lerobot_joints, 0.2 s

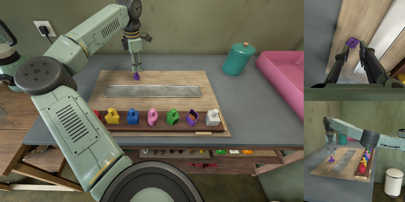R joints -50 104 81 82 77 101 35, 786 80 907, -1 0 -100, -93 -37 1, 27. Torso joints 572. Base. Head 0 50. Camera 233 0 1297, 65 0 -76, 0 -100 0
{"j1.pos": -50.5, "j2.pos": 103.6, "j3.pos": 81.2, "j4.pos": 81.8, "j5.pos": 77.1, "j6.pos": 100.8, "j7.pos": 34.5, "grip.pos": 23, "t1.pos": 572.0, "forward.pos": 0.0, "left.pos": 0.0, "turn_left.pos": 0.0, "pan.pos": 0.1, "tilt.pos": 49.8}

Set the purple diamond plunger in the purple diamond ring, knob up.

{"j1.pos": -50.4, "j2.pos": 103.3, "j3.pos": 81.6, "j4.pos": 81.3, "j5.pos": 77.9, "j6.pos": 99.9, "j7.pos": 34.9, "grip.pos": 23, "t1.pos": 572.0, "forward.pos": -0.1, "left.pos": 0.1, "turn_left.pos": 0.0, "pan.pos": 0.2, "tilt.pos": 49.8}
